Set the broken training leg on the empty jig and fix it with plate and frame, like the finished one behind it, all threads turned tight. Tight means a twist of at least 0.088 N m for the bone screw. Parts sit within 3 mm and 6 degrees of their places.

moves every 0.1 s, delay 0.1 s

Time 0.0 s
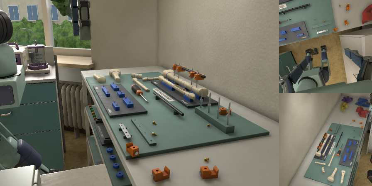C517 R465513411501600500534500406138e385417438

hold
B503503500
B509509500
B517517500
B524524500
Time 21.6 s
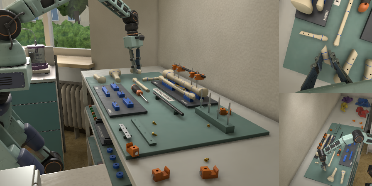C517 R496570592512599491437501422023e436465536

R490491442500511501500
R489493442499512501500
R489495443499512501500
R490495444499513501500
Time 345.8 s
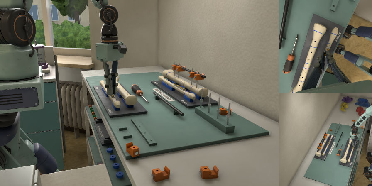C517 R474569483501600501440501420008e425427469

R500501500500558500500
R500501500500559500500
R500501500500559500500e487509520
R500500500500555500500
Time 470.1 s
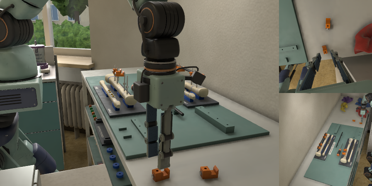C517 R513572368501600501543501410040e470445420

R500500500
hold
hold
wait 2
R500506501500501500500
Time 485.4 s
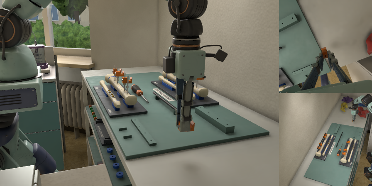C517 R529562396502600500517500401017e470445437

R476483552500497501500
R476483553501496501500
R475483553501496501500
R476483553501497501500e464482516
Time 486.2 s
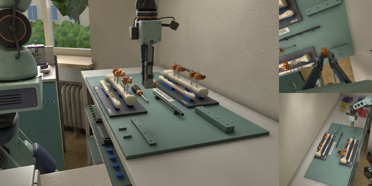C517 R507547442501600501527501404017e438425452

R477486553501498501500
R479491547501498501500
R482497540
R488503527501499500500
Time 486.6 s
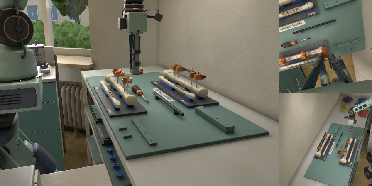C517 R496542464500600501531501405017e426422451

R494508514
R497506505
hold
hold
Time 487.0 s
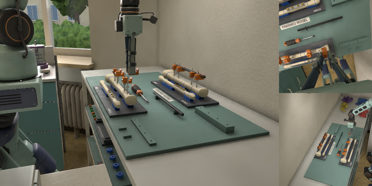C517 R494544470500600501531501405017e425422452

R501500500
hold
hold
hold
R498500506
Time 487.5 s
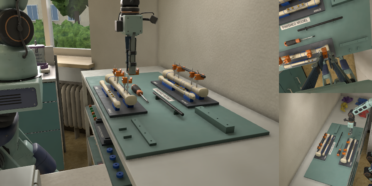C517 R494544470500600502531501405017e425422452

R496500512
R494501516
R494503517499500501500
R495504514
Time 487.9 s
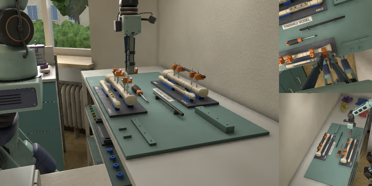C517 R492545474501600501531501405017e425422453

R497504510500500501500
R498502504
hold
R500500500
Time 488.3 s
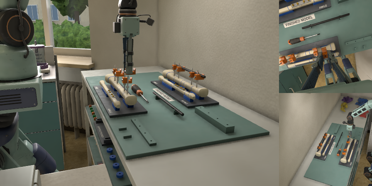C517 R491546479499600501531501405017e425423456

hold
hold
R500501500
R500502500
R500503500
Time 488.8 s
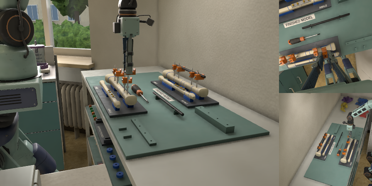C517 R491546479499600501531501405017e425423456

R500503500
R500503500
R500503500
R500503500
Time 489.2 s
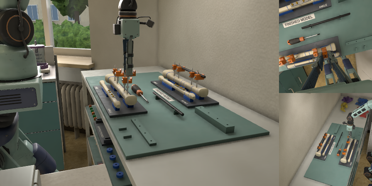C517 R491548479499600501531501405017e426423456

R500503500
R499503500
R499504500
R499505500
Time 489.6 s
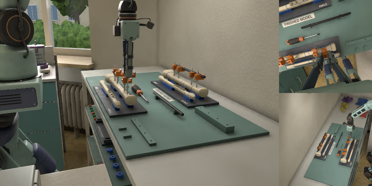C517 R491549479499600501531501405017e427423457

R500505500e501502506
R500505501
R500505501
R499505500
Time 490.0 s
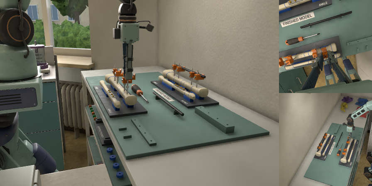C517 R490552479499600501531501405017e427424459

R499504500
R500504501
R500505501
R500505500
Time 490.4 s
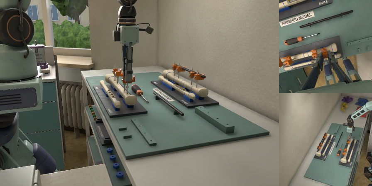C517 R490554479499600501531501405017e428425460

R499505500
R499504500
R500503500
R500503500
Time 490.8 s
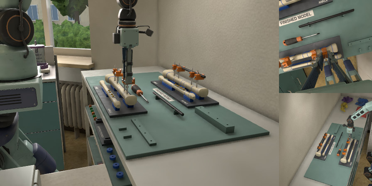C517 R490556479499600501531501405017e429425461

R500503500
R500503500
R500502500
R500502500
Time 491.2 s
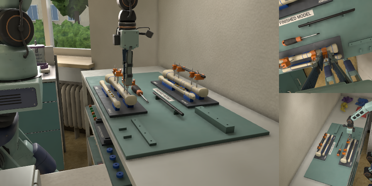C517 R490557479499600501531501405017e430426462

R500502500
hold
R500500500
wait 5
R500500500500500500512
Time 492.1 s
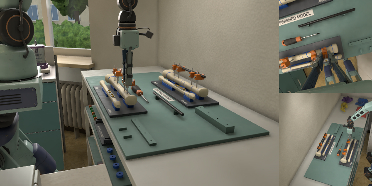C517 R490557479499600501531501405017e430426462

hold
hold
hold
hold
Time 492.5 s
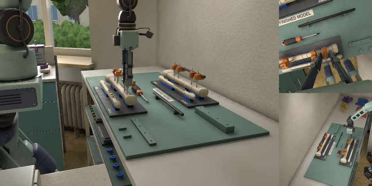C517 R490557479499600501531501405029e430426462

hold
R500492500
R500484500
R500479500
R502478500500501500506
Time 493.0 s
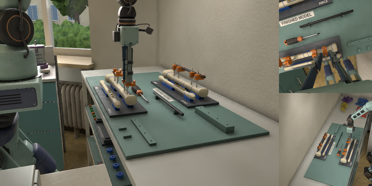C517 R490553479499600501531501405029e428425460

R510482501500508500500
R519488501500517500500
R529500502499531500500
R536510501499543500500
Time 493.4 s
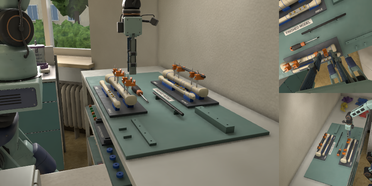C517 R496546480500600501513501401035e427424459

R538516502500548500500
R536517501500549499500e525525534
R535519501499550499500
R535521502500549499500
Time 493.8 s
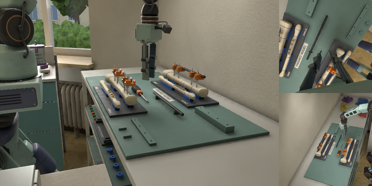C517 R512553481499600500443500418035e438433473

R535525501500543499500
R532527501500535499500
R522524501500521499500
R511518501500510498500
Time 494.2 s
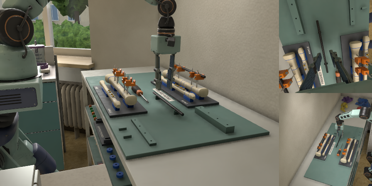C517 R526564482499600500407499464035e450447484

R503508500
hold
hold
R500500501
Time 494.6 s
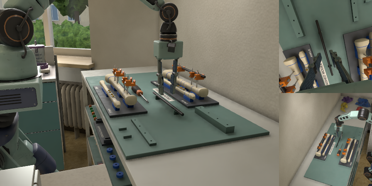C517 R528567482501600500405501469035e453451486

hold
R500500500
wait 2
R500506500
R500513500
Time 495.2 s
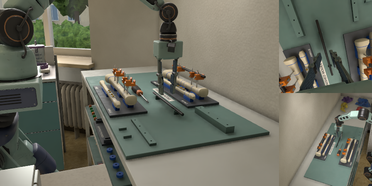C517 R528567482501600500405501468035e453451486

R500519500
R500520500
R500516500
R500511500501500500500
